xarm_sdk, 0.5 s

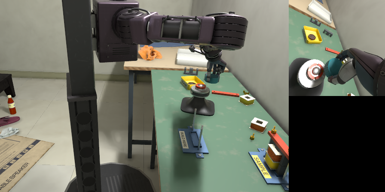R 445 -105 953, 0 0 -100, 85 53 0, 50, tips 12 9 104, 20 72 105, 5 72 105, -8 35 48, -18 35 43. Base. Camera -135 -960 1338, 27 85 -44, 96 -29 4
arm.set_servo_cartesian([445.5, -105.1, 953.0, -179.9, 0.0, 121.8])
arm.set_gripper_position(526)
arm.move_thumb(11.6, 9.5, 104.5)
arm.move_index(20.4, 71.7, 105.2)
arm.move_middle(4.8, 72.1, 105.1)
arm.move_ring(-8.1, 35.2, 47.5)
arm.move_little(-18.2, 34.8, 42.9)
base.move(0.0, 0.0, 0.0)

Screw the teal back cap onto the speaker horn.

arm.set_servo_cartesian([409.0, -86.5, 921.5, -179.9, 0.0, 134.9])
arm.set_gripper_position(372)
arm.move_thumb(12.7, 32.4, 100.5)
arm.move_index(19.0, 59.9, 104.3)
arm.move_middle(5.2, 60.0, 103.1)
arm.move_ring(-8.2, 34.9, 47.9)
arm.move_little(-17.9, 34.9, 42.8)
